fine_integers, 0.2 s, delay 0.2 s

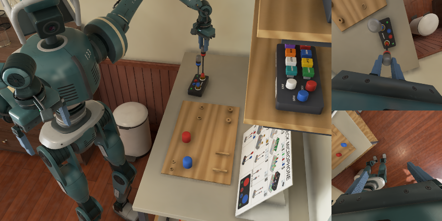R 321 -265 533, 0 0 -100, 0 -100 0, 110. L 210 684 231, 0 1 -100, -97 26 0, 24. Base. Camera 931 -518 1152, -46 55 -69, 80 59 -6
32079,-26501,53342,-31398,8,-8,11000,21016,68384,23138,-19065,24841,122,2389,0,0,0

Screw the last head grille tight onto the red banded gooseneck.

32107,-26456,53350,-31409,4,-10,11000,21008,68196,22635,-6157,30818,61,1402,4,-2,-3
